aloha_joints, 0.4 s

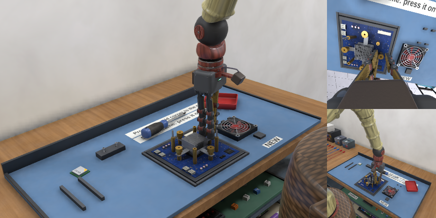R joints -9 11 41 103 0 24 -18, 486 73 69, 0 0 -100, 45 -89 0, 23. Torso joints 253. Camera -304 622 596, 80 -41 -43, -48 -88 -4
[-0.157, 0.195, 0.721, 1.797, 0.002, 0.420, -0.307, 0.18, 0.253]

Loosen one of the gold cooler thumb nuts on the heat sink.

[-0.158, 0.191, 0.723, 1.805, 0.000, 0.409, 0.615, 0.18, 0.253]
